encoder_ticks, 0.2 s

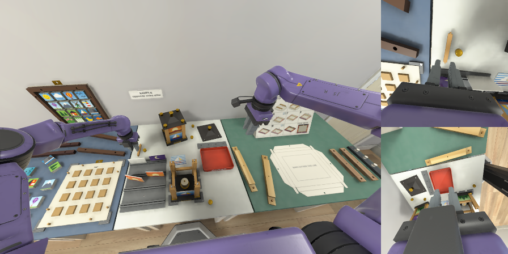R joints 143 62 47 113 79 106 -80, 450 -289 303, 0 0 -100, -100 3 0, 22. L joints 109 33 37 79 -43 -64 -137, 571 269 67, -1 -1 -100, -6 -100 1, 22. Torso joints 786. Base. Camera 129 -9 701, 67 -8 -74, -11 -99 0
3675,2752,2588,3332,2952,3251,1134,22,3284,2418,2473,2950,1554,1322,488,22,786,0,0,2048

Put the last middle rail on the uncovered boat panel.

3676,2753,2588,3332,2951,3252,1133,22,3263,2423,2484,2923,1546,1321,473,22,786,0,0,2048
